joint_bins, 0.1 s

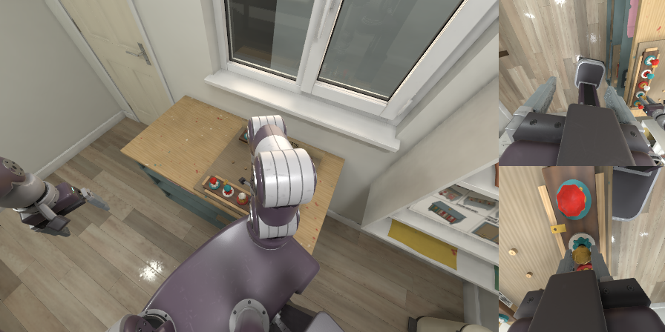R joints 37 4 96 85 -3 -5 127, 204 -295 86, 1 0 -100, -32 95 0, 34. L joints -2 0 32 93 0 56 2, 415 177 412, 0 0 -100, 0 -100 0, 94. Torso joints 841. Base. Head -43 57. Camera -7 -48 923, 40 -37 -84, -68 -73 0

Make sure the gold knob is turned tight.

128 128 128 128 128 128 128 65 128 128 128 128 128 128 128 255 128 128 128 128 128 128
